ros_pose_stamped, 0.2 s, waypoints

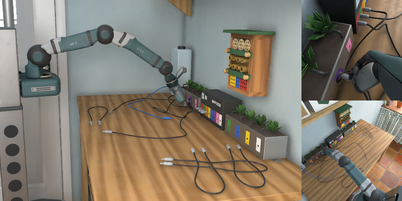R 799 -181 28, 65 42 -64, -16 -75 -65, 0, tips 20 58 93, 19 49 108, 7 45 63. Base. Camera -166 -1844 479, 40 89 -22, 91 -41 2
pose: {position: {x: 0.7994, y: -0.1808, z: 0.0281}, orientation: {x: -0.885, y: 0.193, z: -0.300, w: 0.300}}
gripper: {position: 0.0000}
thumb: {thumb_x: 0.0204, thumb_y: 0.0582, thumb_z: 0.0928}
index: {index_x: 0.0195, index_y: 0.0495, index_z: 0.1076}
middle: {middle_x: 0.0067, middle_y: 0.0450, middle_z: 0.0631}
base: {forward: 0.0000, left: 0.0000, turn_left: 0.000}

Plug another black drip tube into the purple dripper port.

pose: {position: {x: 0.8009, y: -0.1786, z: 0.0304}, orientation: {x: -0.885, y: 0.190, z: -0.301, w: 0.300}}
gripper: {position: 0.0131}
thumb: {thumb_x: 0.0172, thumb_y: 0.0261, thumb_z: 0.1074}
index: {index_x: 0.0171, index_y: 0.0671, index_z: 0.1071}
middle: {middle_x: 0.0067, middle_y: 0.0437, middle_z: 0.0737}
base: {forward: -0.0001, left: 0.0000, turn_left: 0.001}
